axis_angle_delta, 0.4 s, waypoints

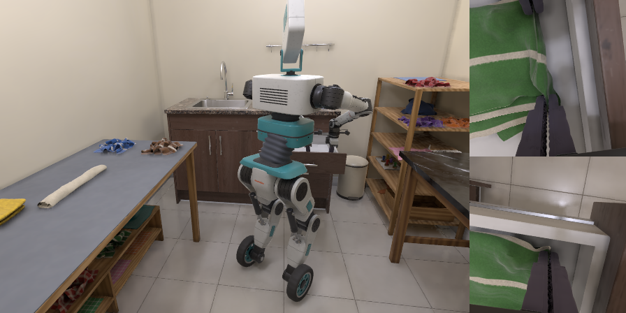R 516 -35 657, 5 8 -100, -81 -58 -9, 2. L 437 76 656, 15 -6 -99, -81 -58 -9, 5. Base. Camera -1154 -842 1351, 65 67 -35, 71 -70 -2

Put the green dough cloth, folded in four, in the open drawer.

right position: -0.9 -0.6 -0.7; rotation: -0.60 0.80 -0.01 4.7; gripper: 0.0
left position: -0.9 -0.6 -0.7; rotation: -0.59 0.81 0.04 4.8; gripper: 0.0
base: 0.0 0.0 0.0
